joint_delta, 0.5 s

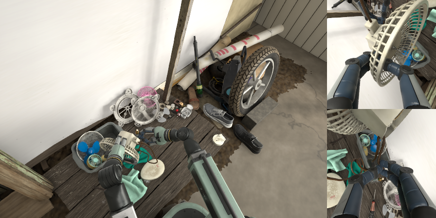R joints 21 90 3 51 -60 -26, 617 -214 394, 71 45 -54, 70 -35 62, 0, tips 0 -6 145, 12 4 146, -12 3 146. L joints -17 107 40 20 -62 -45, 609 -84 508, 57 -50 -65, -25 65 -72, 0, tips 0 -1 141, 12 -12 147, -12 -16 147. Torso joints 19. Camera 250 83 1340, 36 -43 -82, -68 -72 8

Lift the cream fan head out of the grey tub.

R488507500508569328500t500534475i500472482m500471482 L502501498504504501500t500477483i500526485m500524487
